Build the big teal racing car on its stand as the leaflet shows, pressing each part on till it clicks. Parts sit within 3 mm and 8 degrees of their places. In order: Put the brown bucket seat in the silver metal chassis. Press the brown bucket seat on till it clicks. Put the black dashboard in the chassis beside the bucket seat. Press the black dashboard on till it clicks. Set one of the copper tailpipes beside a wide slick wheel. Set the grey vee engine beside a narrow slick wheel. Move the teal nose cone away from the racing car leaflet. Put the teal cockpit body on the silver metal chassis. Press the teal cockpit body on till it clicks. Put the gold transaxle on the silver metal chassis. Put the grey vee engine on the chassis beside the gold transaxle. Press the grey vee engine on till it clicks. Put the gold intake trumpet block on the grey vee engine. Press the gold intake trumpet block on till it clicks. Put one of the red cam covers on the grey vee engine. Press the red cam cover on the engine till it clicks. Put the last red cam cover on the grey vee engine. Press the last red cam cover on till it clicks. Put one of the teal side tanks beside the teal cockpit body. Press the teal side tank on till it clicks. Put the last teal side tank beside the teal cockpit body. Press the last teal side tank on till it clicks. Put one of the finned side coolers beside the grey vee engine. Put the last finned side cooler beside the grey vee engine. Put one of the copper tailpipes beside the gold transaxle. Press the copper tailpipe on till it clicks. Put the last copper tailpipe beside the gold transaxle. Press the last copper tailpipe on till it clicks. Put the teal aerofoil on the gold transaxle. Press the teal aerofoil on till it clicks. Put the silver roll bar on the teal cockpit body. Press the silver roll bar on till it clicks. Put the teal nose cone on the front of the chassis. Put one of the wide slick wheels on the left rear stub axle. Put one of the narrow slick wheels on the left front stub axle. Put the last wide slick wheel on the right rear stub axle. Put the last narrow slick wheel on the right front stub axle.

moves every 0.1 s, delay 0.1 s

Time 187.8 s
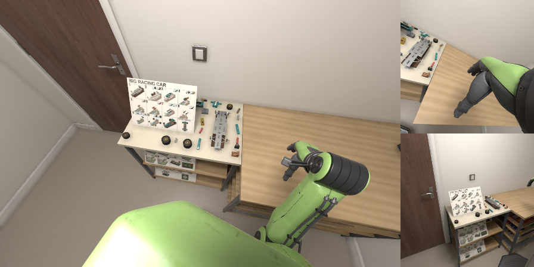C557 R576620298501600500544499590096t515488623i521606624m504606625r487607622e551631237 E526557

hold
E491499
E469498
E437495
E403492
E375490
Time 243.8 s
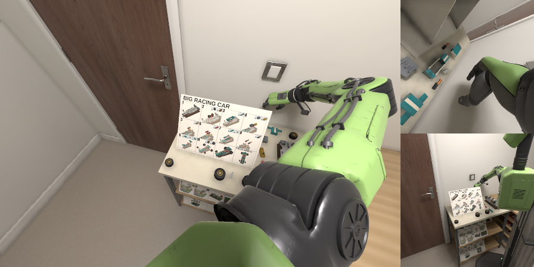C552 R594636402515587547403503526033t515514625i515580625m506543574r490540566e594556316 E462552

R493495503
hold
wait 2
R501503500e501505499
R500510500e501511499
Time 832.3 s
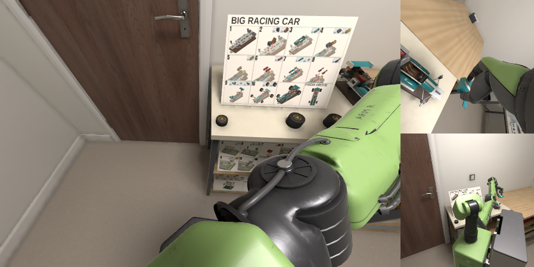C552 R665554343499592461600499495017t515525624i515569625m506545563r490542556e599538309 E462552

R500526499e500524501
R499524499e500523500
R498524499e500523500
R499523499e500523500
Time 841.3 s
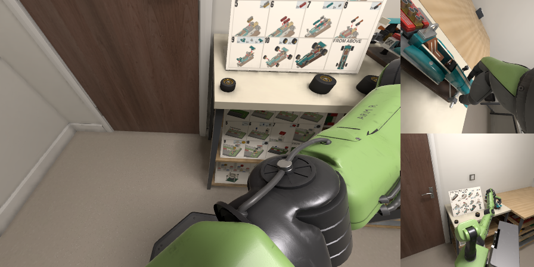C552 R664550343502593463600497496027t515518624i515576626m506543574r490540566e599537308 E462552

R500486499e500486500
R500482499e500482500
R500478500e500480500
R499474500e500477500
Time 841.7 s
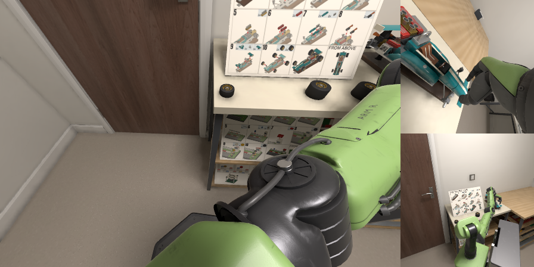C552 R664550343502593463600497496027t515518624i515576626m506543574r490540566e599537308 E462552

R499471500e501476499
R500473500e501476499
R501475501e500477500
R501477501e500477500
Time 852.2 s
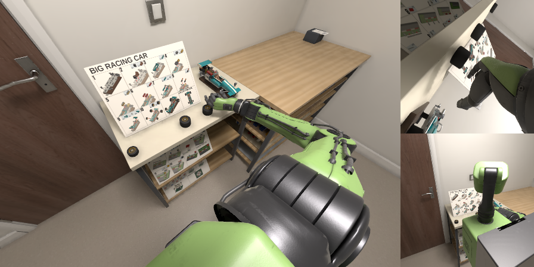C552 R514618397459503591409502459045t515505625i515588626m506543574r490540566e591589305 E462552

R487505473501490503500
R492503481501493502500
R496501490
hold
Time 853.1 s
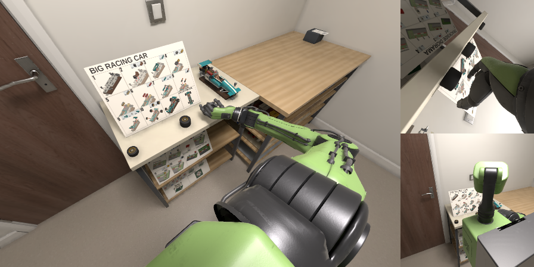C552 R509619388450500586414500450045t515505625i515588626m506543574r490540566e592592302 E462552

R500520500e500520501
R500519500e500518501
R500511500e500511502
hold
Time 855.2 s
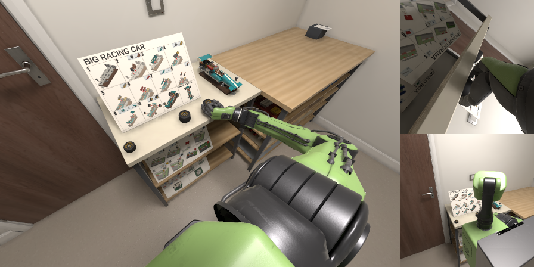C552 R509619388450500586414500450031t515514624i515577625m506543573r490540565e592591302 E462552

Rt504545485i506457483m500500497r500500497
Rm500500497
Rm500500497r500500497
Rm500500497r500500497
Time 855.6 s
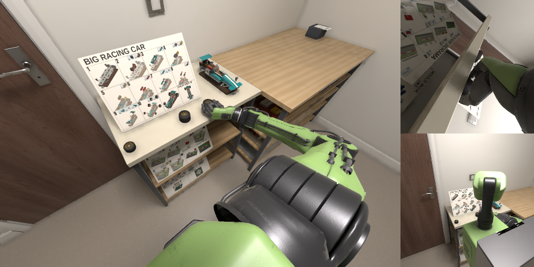C552 R509619388450500586414500450030t515515624i515577625m506543569r490540561e592591302 E462552

R500498500
R500493500m500500497r500501497e501492501
R500485500e501485501
R499478499e501478501
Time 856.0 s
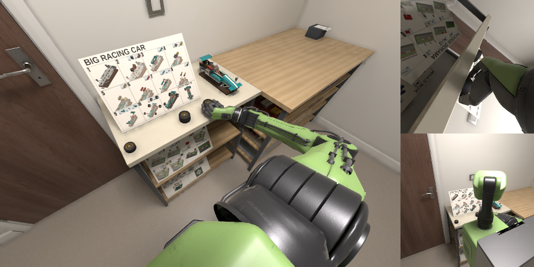C552 R510619388450500586414500450030t515516624i516577625m506543565r490541558e592590302 E462552

R499472499m500501498r500501499e501473502
R500470499e501471503
R501472499e501473502
R501474499e501475501
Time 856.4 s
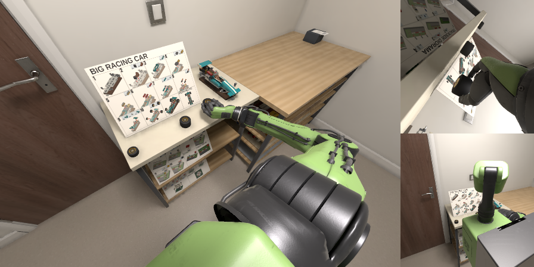C552 R509618388449500586414500449030t515516624i516577625m506544563r490542556e592589303 E462552

R501475498500501500500e500476501
R501476498e500476500
R501476498e500477500
R501476499e500477500
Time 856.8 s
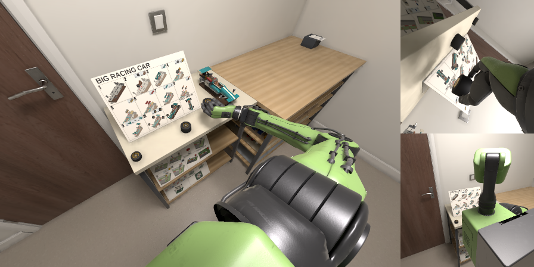C552 R509618388449500586414500449030t515516624i516577625m506544563r490542556e592588303 E462552

R500477499e500478499
R500482499e499481497
R500489499e499488498
hold
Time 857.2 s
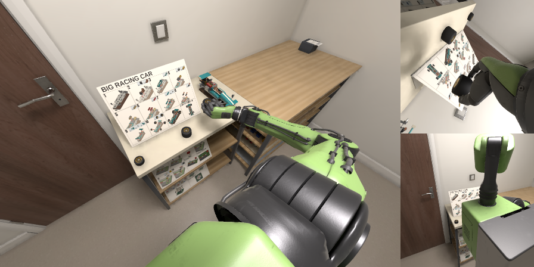C552 R509619388449500586414500449030t515516624i516577625m506544563r490542556e592590302 E462552

Rt505544485m500501500r500501499
hold
hold
hold
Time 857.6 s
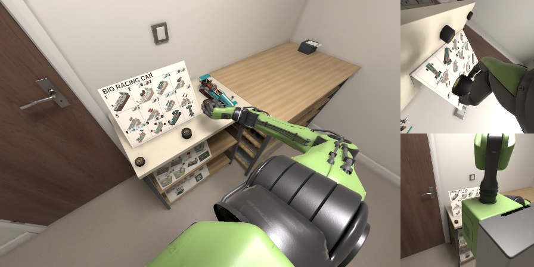C552 R509619388450500586414500450031t515516624i516577625m506545563r490543555e592591302 E462552

R506502503502501496500
R513506508503503492500
R521509512504504488500
R525510515506505484500
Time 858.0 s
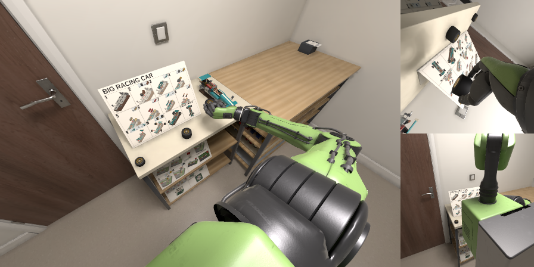C552 R514621391452502588413510452031t515516624i516577625m506545563r490543555e593587303 E462552

R527509516507505482500
R528508516507505482500
R528506516507504483500t506544485
R528505516507504483500
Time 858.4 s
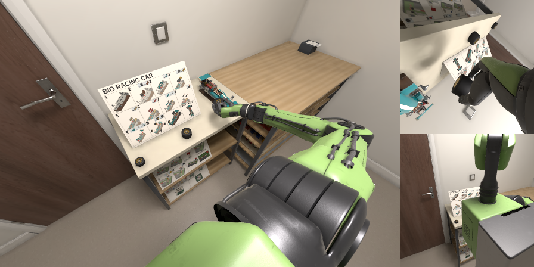C552 R526625398459503591416537460031t515516624i516577625m506545563r490543555e596579306 E462552

R527503516507504483500
R527502516507503482500
R526500515507503482500
R525498515507502482500
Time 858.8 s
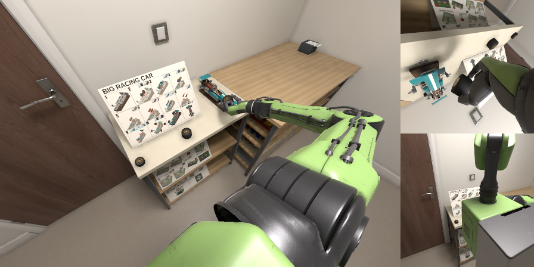C552 R538626404464504593427561469031t517515625i516577625m506545563r490543555e596571309 E462552

R525497516507502482500
R524496516507501482500
R523494516507501482500
R522492516507501483500
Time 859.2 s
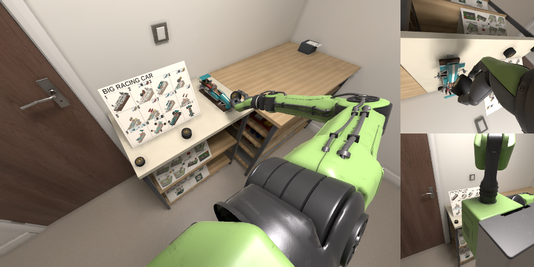C552 R548625411466503594445580478031t517515625i516577625m506545563r490543555e596562313 E462552

R521491515507500483500
R520490515508500482500
R518489516508500482500
R517488516507499482500
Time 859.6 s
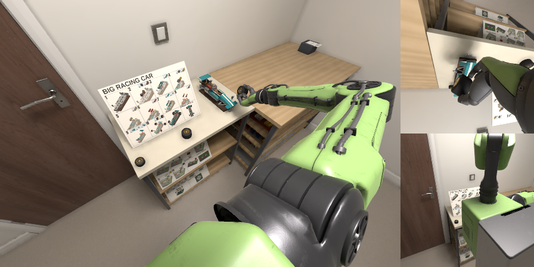C552 R556621418466501594467594487031t517515625i516577625m506545563r490543555e594556316 E462552

R516487516507499482500
R514485515507499483500
R511487513506499485500
R508488511505499487500
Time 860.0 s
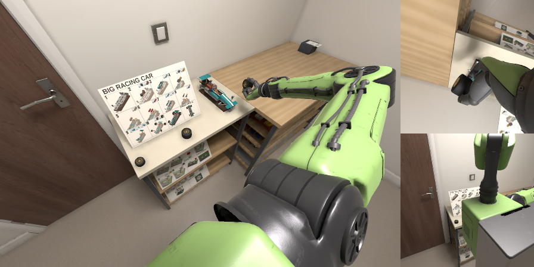C552 R562615424464500593491599496031t517515625i516577625m506545563r490543555e590550320 E462552

R505491509503499490500
R504493506502500493500
R502496503t503544485
R500499500501500499500
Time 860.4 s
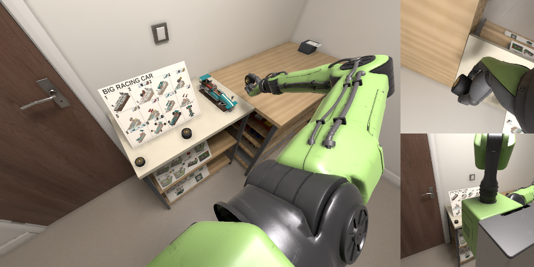C552 R564613427464501593502600500031t517515625i516577625m506545563r490543555e588547322 E462552

hold
R500500500
B501500501
B507500510
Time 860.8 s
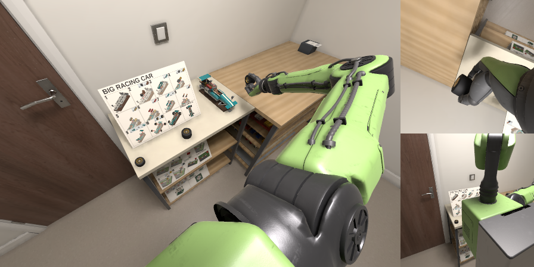C552 R564613427463500593502600500031t516516625i516577625m506545563r490543555e588547322 E462552

B517500527
R496500502 B529501546
B538502559
B542502564
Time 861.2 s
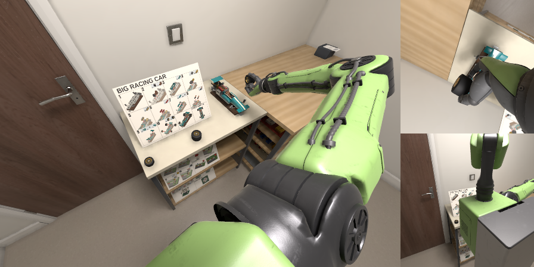C552 R563612427463500593501600500031t516516625i516577625m506545563r490543555e587547322 E462552

R497500500 B540502560
B533502550
R502498497 B523501535
B510500514
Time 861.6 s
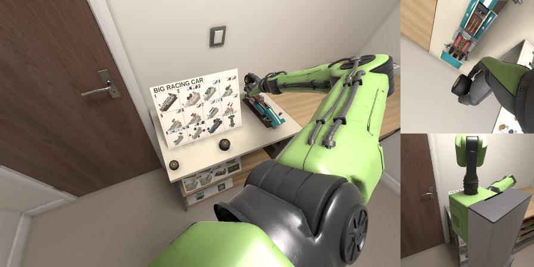C552 R564613427463501593502600500031t516516625i516577625m506545563r490543555e589546321 E462552

R505499498
hold
hold
hold
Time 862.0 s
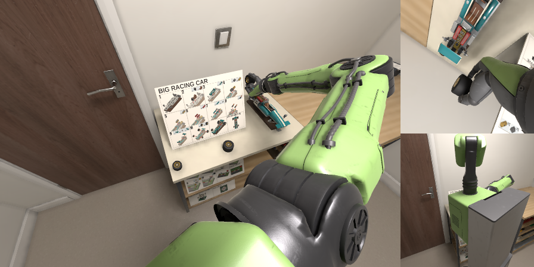C552 R564612427463500593501600500031t516516625i516577625m506545563r490543555e588547322 E462552

hold
hold
hold
hold
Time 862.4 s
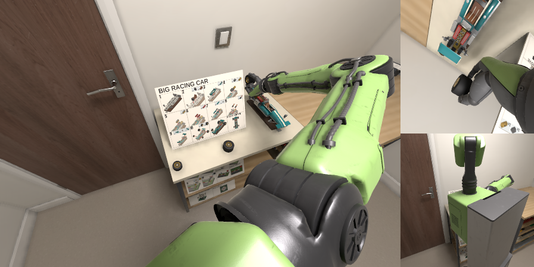C552 R564613427463500593501600500031t516516625i516577625m506545563r490543555e588547322 E462552

hold
hold
R500503500e500504500
R500510499e500510500
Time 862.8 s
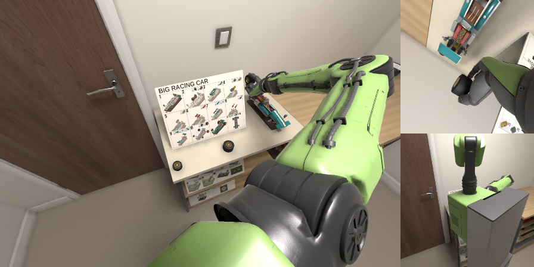C552 R564613427463500593502600500031t516516625i516577625m506545563r490543555e588547322 E462552

R500518500e500517500
R500524501e500522500
R500529501e499523501
R499528501e500523500
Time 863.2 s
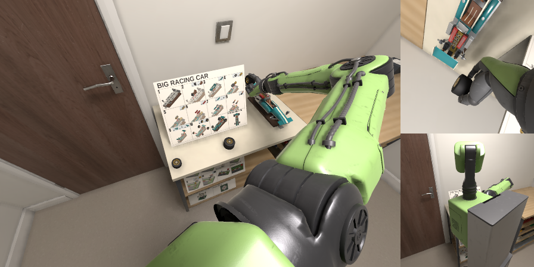C552 R564613427464501593502600500031t516516625i516577625m506545563r490543555e588547322 E462552

R499526501e500523500
R499525502e500523500
R500525502e500523500
R500525502e500523500
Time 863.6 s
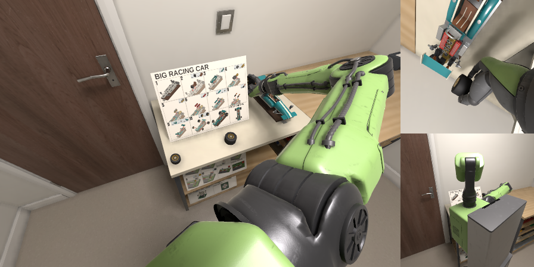C552 R564614426464501593502600500031t516516625i516577625m506545563r490543555e588547322 E462552

R500525502e500523500
R499524502e500523500
R499520502e500522500
R499513502e500517500
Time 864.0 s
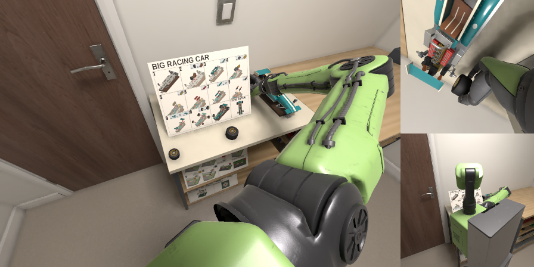C552 R564613427464501593502600500031t516516625i516577625m506545563r490543555e588547322 E462552

hold
hold
hold
R500500499
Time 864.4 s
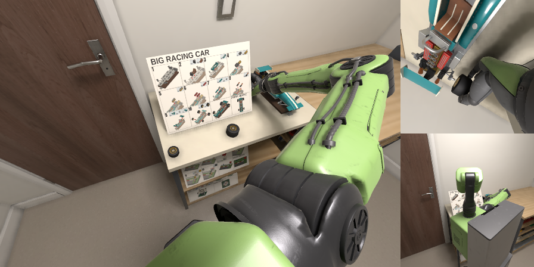C552 R564612427463500593501600500031t516516625i516577625m506545563r490543555e588547322 E462552

hold
R501500500
R502500499
R504500499500500501500
hold
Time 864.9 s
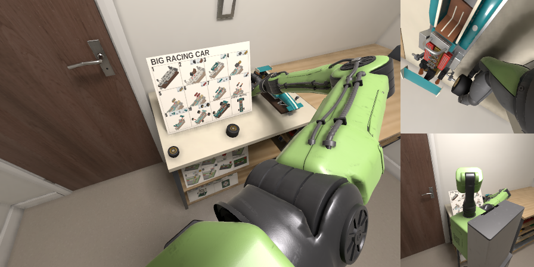C552 R565613427463500593501600500031t516516625i516577625m506545563r490543555e589547321 E462552

hold
hold
R501500500
R503499501499500499500
R504499501
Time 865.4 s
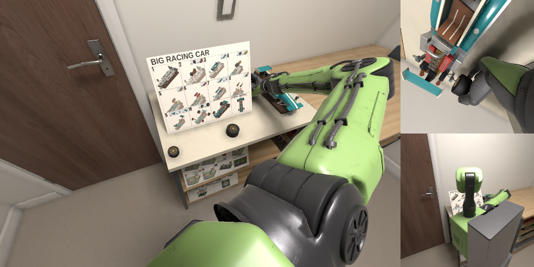C552 R566613427463500593501600500031t516516625i516577625m506545563r490543555e589547321 E462552

R504499501499500499500t502544485
R503500500499500500500
hold
hold
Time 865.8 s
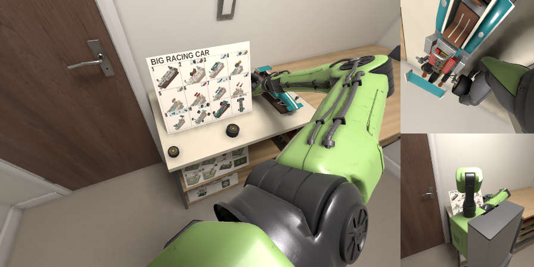C552 R567613428463502593501600499030t514516624i516577625m506545563r490543555e588547322 E462552

Rt505543485
hold
R501499501499500499500
R503499501
R504499502499500499500t506543485
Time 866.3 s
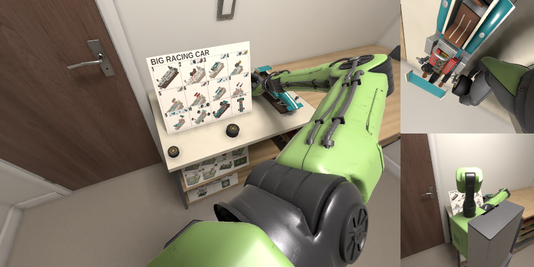C552 R568613428463503593502600498030t514516624i516577625m506545563r490543555e588546322 E462552

R505499501498500500500
R505499502498500499500
R506499502498501499500
R507500503
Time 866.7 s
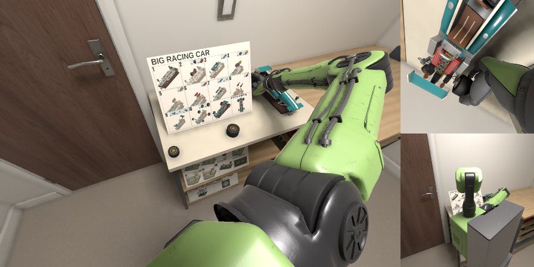C552 R569613428463506593503600495030t513516624i515577625m506545563r490543555e587545324 E462552

R509500503499501499500
R511500504498501499500
R511499504498501498500t510543485
R510500503
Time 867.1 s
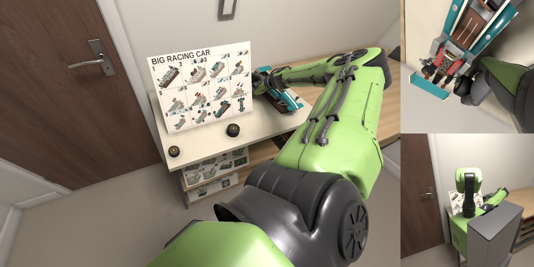C552 R570612429462509592503600492030t510517624i514578625m506545563r490543555e586544325 E462552

R509500503500502499500
hold
Rt508542485
hold
R507501502502502500500
R503501500503501500500
